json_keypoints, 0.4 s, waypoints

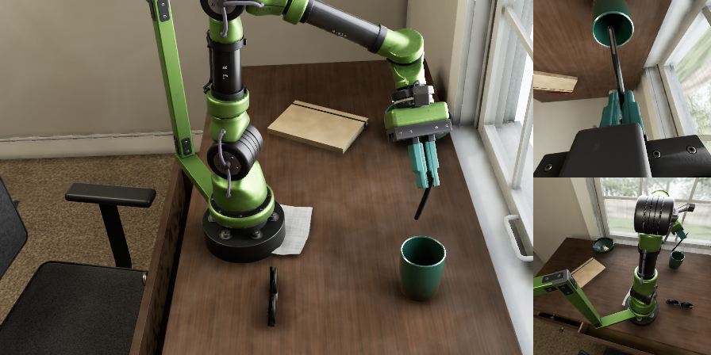R 213 -295 247, -20 -60 -77, 95 -30 0, 8. Camera -398 -963 950, 34 71 -61, 88 -47 -7
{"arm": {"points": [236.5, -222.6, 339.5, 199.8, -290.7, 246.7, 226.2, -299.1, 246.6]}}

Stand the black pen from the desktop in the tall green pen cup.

{"arm": {"points": [232.7, -234.7, 310.0, 196.5, -317.9, 230.9, 215.6, -323.9, 231.0]}}
